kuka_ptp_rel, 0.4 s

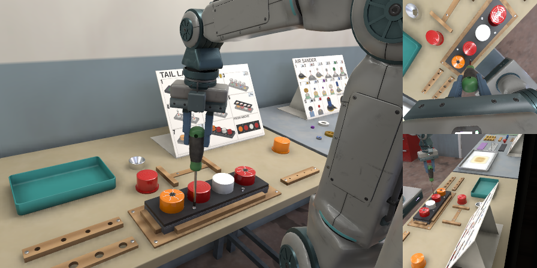R joints 26 -13 28 117 6 74 43, 370 38 1079, 0 0 -100, -69 -72 0, 31. Torso joints 431. Base. Camera -117 388 1351, 74 -55 -40, -57 -82 6

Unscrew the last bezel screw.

PTP_REL {A1 7.31, A2 -0.63, A3 5.78, A4 -0.26, A5 1.32, A6 0.10, A7 48.73}
GRIP(0.4)
